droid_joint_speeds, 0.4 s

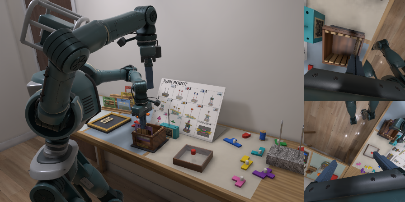R joints 153 36 -119 96 -42 99 -130, 377 -177 451, 0 0 -100, 0 100 0, 110. L joints 80 44 -87 127 -98 91 46, 341 136 124, 0 0 -100, -60 -80 0, 2. Torso joints 395. Base. Camera 354 -1004 682, 3 94 -35, 100 -6 -6

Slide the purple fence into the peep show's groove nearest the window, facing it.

[0.00, 0.00, 0.00, 0.00, 0.00, 0.00, 0.00, 0.00, -0.09, -0.01, -0.07, -0.04, -0.13, -0.07, -0.02, 1.00, 0.000, 0.000, 0.000, 0.000]
